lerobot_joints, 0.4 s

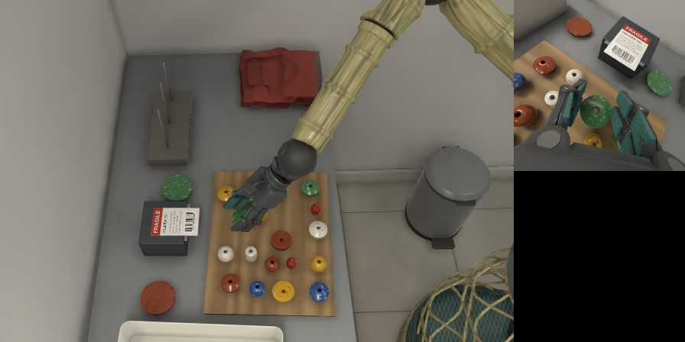R joints 121 25 47 104 -105 -32 62, 849 -2 89, 54 29 -79, 48 -88 0, 53. Torso joints 584. Base. Camera 688 596 1234, 10 -54 -84, -98 -18 -1
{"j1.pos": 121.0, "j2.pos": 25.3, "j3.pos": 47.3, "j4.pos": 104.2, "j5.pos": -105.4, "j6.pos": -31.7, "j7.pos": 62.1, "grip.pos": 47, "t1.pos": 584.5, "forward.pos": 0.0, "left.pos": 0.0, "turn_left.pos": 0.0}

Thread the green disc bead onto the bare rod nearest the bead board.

{"j1.pos": 123.6, "j2.pos": 26.4, "j3.pos": 48.1, "j4.pos": 97.0, "j5.pos": -93.5, "j6.pos": -35.5, "j7.pos": 53.6, "grip.pos": 42, "t1.pos": 583.8, "forward.pos": 0.2, "left.pos": 0.0, "turn_left.pos": 0.0}
